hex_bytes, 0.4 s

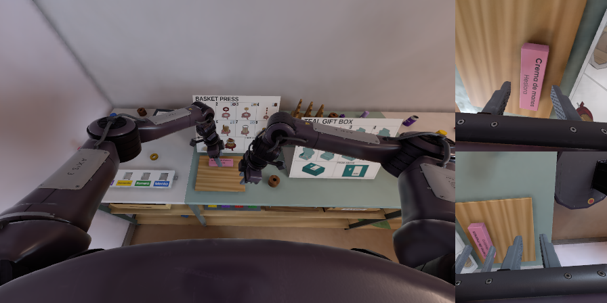R 61 562 268, -26 97 0, 0 0 -100, 26. L -38 651 417, 25 96 -14, 2 14 99, 62. Base. Head 0 54. Camera 699, 0 81 58, 100 0 0

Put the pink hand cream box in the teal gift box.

800800800800800800C408418108EB7F87FF80C7E3800800800800800
